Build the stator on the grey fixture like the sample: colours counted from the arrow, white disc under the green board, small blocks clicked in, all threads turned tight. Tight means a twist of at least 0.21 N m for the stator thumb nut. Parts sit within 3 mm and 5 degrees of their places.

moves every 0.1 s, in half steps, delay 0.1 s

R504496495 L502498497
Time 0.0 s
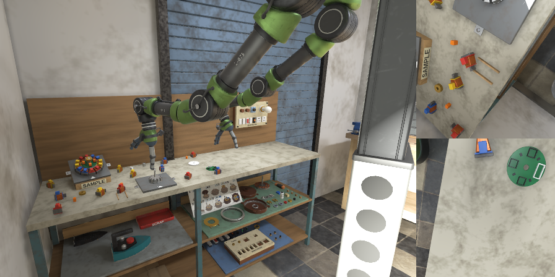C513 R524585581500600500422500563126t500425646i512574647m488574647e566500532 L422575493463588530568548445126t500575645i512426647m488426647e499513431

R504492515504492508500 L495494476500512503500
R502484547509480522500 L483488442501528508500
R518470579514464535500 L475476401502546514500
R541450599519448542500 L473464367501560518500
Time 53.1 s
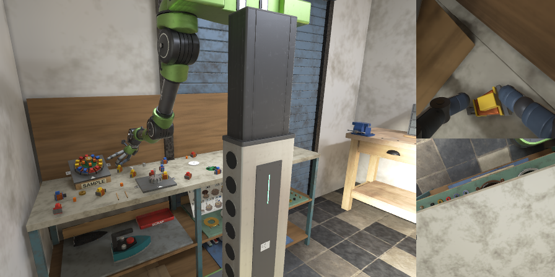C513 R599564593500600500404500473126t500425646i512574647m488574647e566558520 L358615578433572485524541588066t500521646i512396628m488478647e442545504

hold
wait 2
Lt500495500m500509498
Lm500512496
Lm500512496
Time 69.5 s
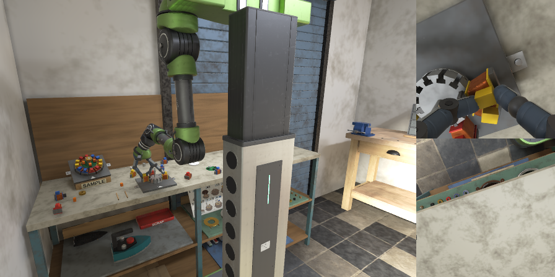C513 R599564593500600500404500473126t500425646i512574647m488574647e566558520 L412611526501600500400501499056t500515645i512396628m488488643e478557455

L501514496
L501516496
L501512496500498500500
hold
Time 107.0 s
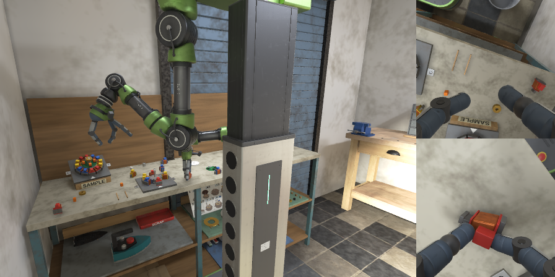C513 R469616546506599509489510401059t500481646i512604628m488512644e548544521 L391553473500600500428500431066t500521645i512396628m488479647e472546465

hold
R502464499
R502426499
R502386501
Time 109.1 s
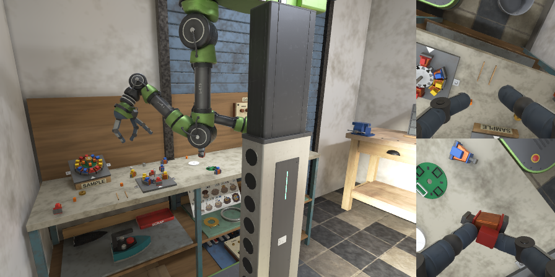C513 R492587557505599509489510401058t500484646i512604628m488514644e572544530 L415552484500600500428499431066t500521645i512396628m488479647e494546474

B498480500
hold
hold
hold
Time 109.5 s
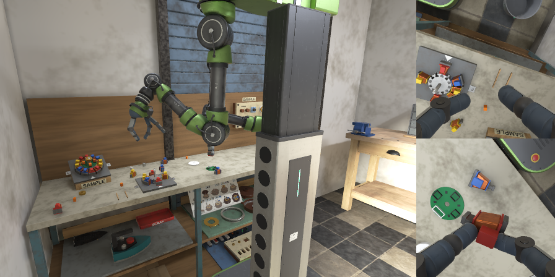C513 R502587561505599509489510401058t500484646i512604628m488514644e581544534 L424552488500600499428499431066t500521645i512396628m488479647e503546479

hold
hold
hold
hold
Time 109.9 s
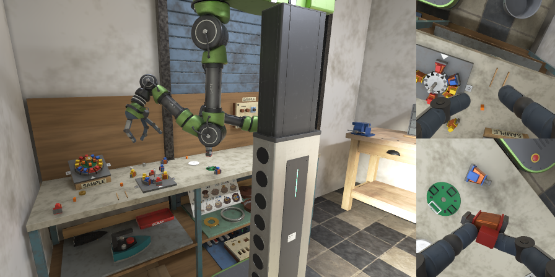C513 R500587560506599509489510401058t500484646i512604628m488514644e581544534 L422553487500600500428500431066t500521645i512396628m488479647e503546478

hold
hold
hold
hold
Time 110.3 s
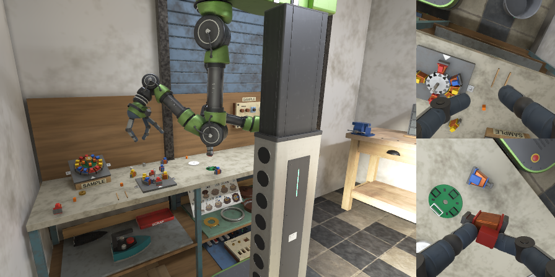C513 R501587560506599509489510401058t500484646i512604628m488514644e581544534 L423552487500600500428500431066t500521645i512396628m488479647e503546478

hold
hold
R473500484500484500500
R439500466502466499500
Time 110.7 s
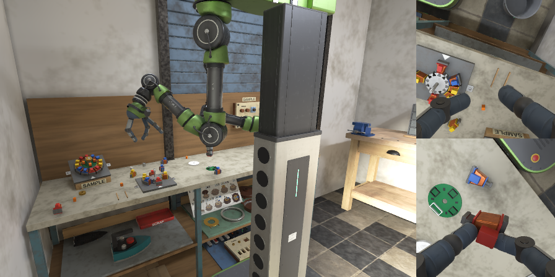C513 R500587560506599509489510401058t500484646i512604628m488514644e581544534 L422552487500600500428500431066t500521645i512396628m488479647e503546478

R401502447504440499500
R379502437504418499500
R371504433506400500500
R372502431506390502500
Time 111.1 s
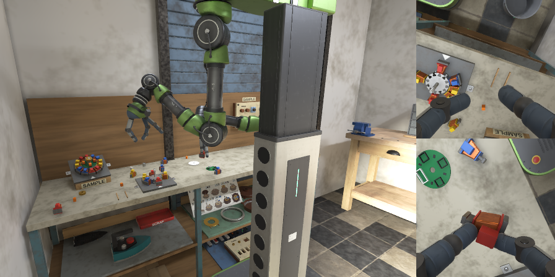C513 R487588554504599512517511402058t500484646i512604628m488514644e574543532 L422553487500600500428500431066t500521645i512396628m488479647e503546478

R376502432506384502500
R375502434505382504500
R373502433505384505500
R367506434504386507500
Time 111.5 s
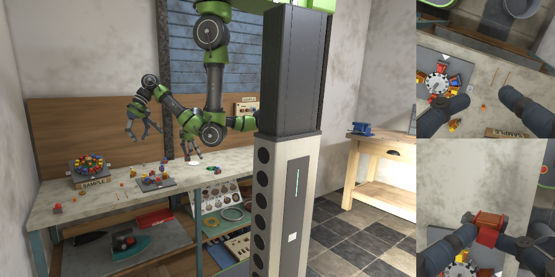C513 R466589543496599515572513431058t500484646i512604628m488514644e566540530 L422552487500600500428500431066t500521645i512396628m488479647e503546478

R371522435504398507500
R379540441502414509500
R414560457500442506500
R451568476
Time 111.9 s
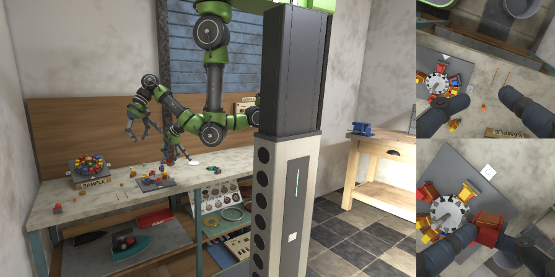C513 R444592532486598512597516484058t500484646i512604628m488514644e555535530 L422553487500600500428500431066t500521645i512396628m488479647e503546478

R482554489
hold
hold
hold
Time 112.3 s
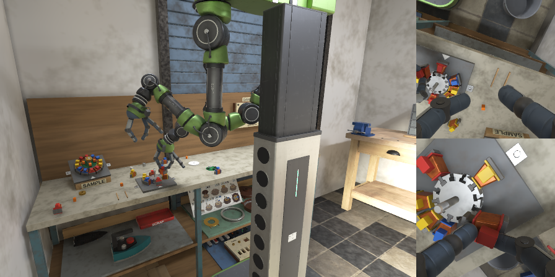C513 R437602529483598510598517497058t500484646i512604628m488514644e549532529 L422552487500600500428500431066t500521645i512396628m488479647e503546478

hold
hold
hold
R500500500499504502500
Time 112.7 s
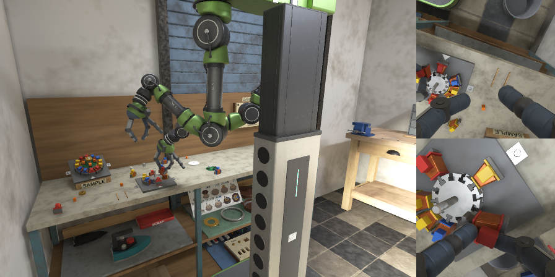C513 R437602529483598509598518497058t500484646i512604628m488514644e549532529 L422553487500600500428500431066t500521645i512396628m488479647e503546478

R500502500498508501500
R499502498498510501500
R499502498498510501500
R499508498498508501500
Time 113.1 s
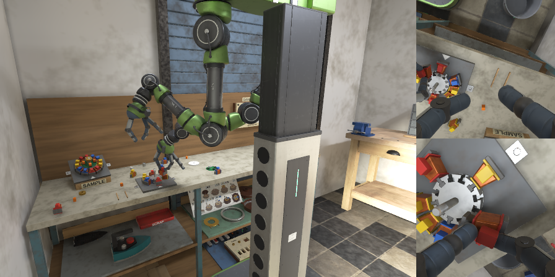C513 R437602529482598509598518492058t500484646i512604628m488514644e548532529 L422552487500600500428500431066t500521645i512396628m488479647e503546478

R502514499
R502518499
R504518499
R504518499
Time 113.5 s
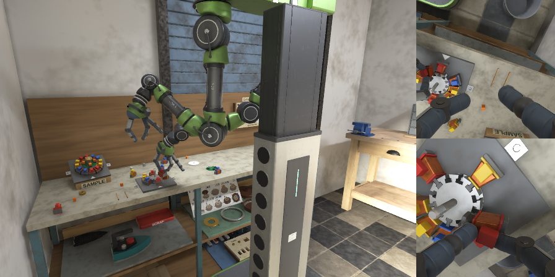C513 R437605528482598509598518490058t500484646i512604628m488514644e547531529 L422552487500600500428500431066t500521645i512396628m488479647e503546478

R502516499
R502516501
R502514501
R502514501
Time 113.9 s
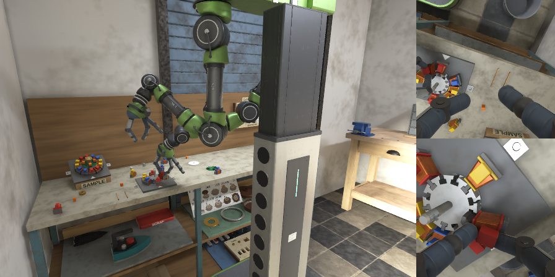C513 R437608528482598509598518490058t500484646i512604628m488514644e546530529 L422552487500600500428500431066t500521645i512396628m488479647e503546478

R502512499
R502508499
Rt500500499
hold
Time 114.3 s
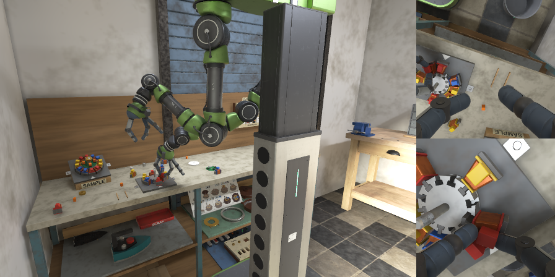C513 R437610528482598509598519489058t500484646i512604628m488514644e545529529 L422552487500600500428500431066t500521645i512396628m488479647e503546478

Rt500501498
Rt500504497
Rt500507497
R501500504496500507500t500510497
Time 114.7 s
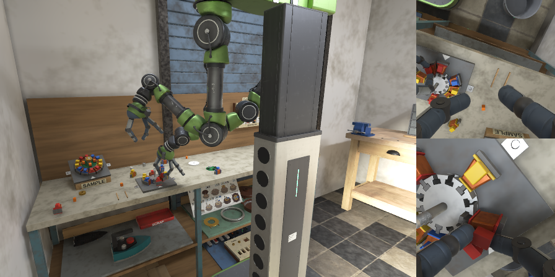C513 R437610528483598509598518489059t500481645i512604628m488511643e545529529 L423552487500600500428500431066t500521645i512396628m488479647e503546478

R507504506489502516500
R508506508486504519500
R507508506489502516500t500501501
R505510504493502509500t500502501
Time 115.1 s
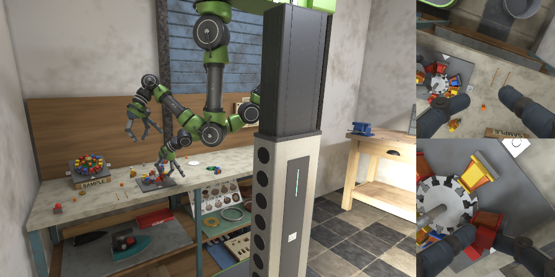C513 R437611529476597504596524487057t500484645i512604628m488512644e548532530 L422552487500600500428500431066t500521645i512396628m488479647e503546478

R503514503
R502514501t500505500
Rt500507498
R501506502t500509497
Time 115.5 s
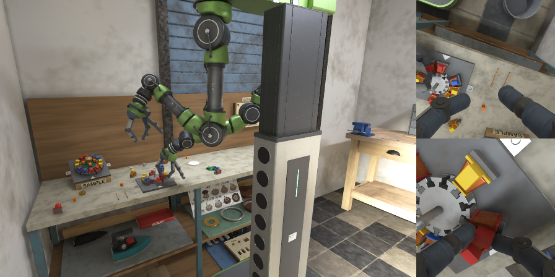C513 R438613529474596502596526486058t500483647i512604628m488511644e549532530 L423552487500600500428500431066t500521645i512396628m488479647e503546478

R501502502
hold
hold
Rt500492500m500506500
Rt500492499m500505499
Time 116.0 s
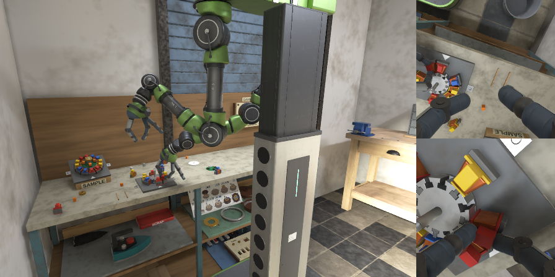C513 R438614529474596502595526486057t500484646i512604628m488512644e549532530 L422552487500600500428500431066t500521645i512396628m488479647e503546478

Rt500493498
Rt500494500m500505499
Rt500499500m500507501
Rt500502501m500505503
